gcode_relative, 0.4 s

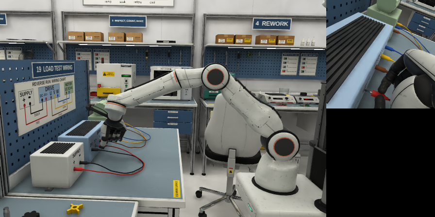R 803 -215 47, 30 0 -95, -1 -100 0, 0, tips 25 53 154, 26 78 156, 9 64 88, -14 61 79, -32 60 71. Base. Camera 492 923 467, 2 -98 -19, -100 -3 2

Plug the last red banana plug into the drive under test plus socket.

G91 G1 X0.4 Y-0.1 Z-0.4
M100 (thumb) 1.5 7.3 -4.9
M100 (index) 2.8 -8.3 -6.7
M100 (little) 0.9 0.0 0.9
